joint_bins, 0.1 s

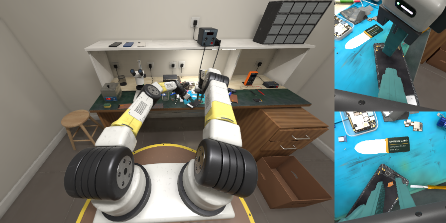R joints 15 76 3 34 -16 58 -2, 837 -347 35, 17 -7 -98, -11 -99 6, 25. L joints -7 92 46 34 -19 40 -62, 810 -277 33, 20 -68 -71, -96 -28 1, 0. Camera -49 -5 660, 75 -3 -66, -4 -100 0

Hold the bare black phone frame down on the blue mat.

128 128 126 129 130 126 141 57 128 128 128 127 128 129 127 0
